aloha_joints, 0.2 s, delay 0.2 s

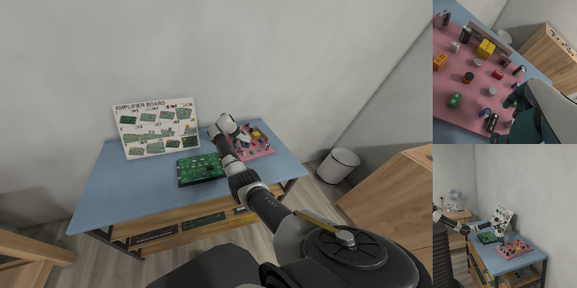R joints 46 10 52 -30 -99 90, 555 -432 57, -1 0 -100, -20 -98 0, 29, tips 15 17 125, 15 76 125, 6 44 75, -10 40 66, -21 39 59. Torso joints 349. Base. Head -26 41. Camera 85 -41 636, 65 -33 -68, -43 -90 1
[0.810, 0.176, 0.916, -0.529, -1.732, 1.567, 0.30, 0.015, 0.017, 0.125, 0.015, 0.076, 0.125, 0.006, 0.044, 0.075, -0.010, 0.040, 0.066, -0.021, 0.039, 0.059, 0.349, 0.000, 0.000, 0.000, -0.450, 0.720]

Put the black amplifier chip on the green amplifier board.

[0.809, 0.173, 0.885, -0.529, -1.710, 1.594, 0.30, 0.015, 0.016, 0.125, 0.015, 0.076, 0.125, 0.006, 0.044, 0.075, -0.010, 0.040, 0.067, -0.021, 0.039, 0.059, 0.349, 0.000, 0.000, 0.001, -0.448, 0.721]
